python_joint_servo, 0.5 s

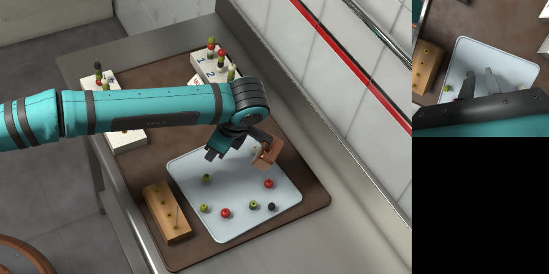R joints 29 13 83 10 96 39, 678 -294 84, -10 26 -96, 92 38 0, 23. Camera 109 -810 1132, 44 42 -79, 74 -67 5
arm.servo_j([0.501, 0.226, 1.457, 0.177, 1.674, 0.674])
arm.gripper.move(0.023)

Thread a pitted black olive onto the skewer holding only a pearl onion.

arm.servo_j([0.640, 0.353, 1.300, 0.174, 1.628, 0.893])
